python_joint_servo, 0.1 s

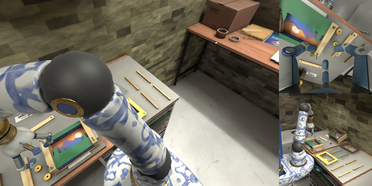R joints -35 17 12 103 -5 61 -41, 363 301 132, 0 -2 -100, 0 100 -2, 50, tips 0 -34 136, 29 17 136, -28 17 136. Torso joints 543. Base. Camera 0 103 663, 50 -40 -77, -63 -78 0
arm.servo_j([-0.618, 0.298, 0.207, 1.806, -0.087, 1.057, -0.708])
arm.gripper.move(0.050)
arm.move_thumb(0.000, -0.034, 0.136)
arm.move_index(0.029, 0.017, 0.136)
arm.move_middle(-0.028, 0.017, 0.136)
torso.move(0.543)
base.move(0.000, 0.000, 0.000)

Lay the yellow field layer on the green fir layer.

arm.gripper.move(0.142)
arm.move_thumb(0.000, -0.102, 0.132)
arm.move_index(0.091, 0.053, 0.133)
arm.move_middle(-0.090, 0.053, 0.133)
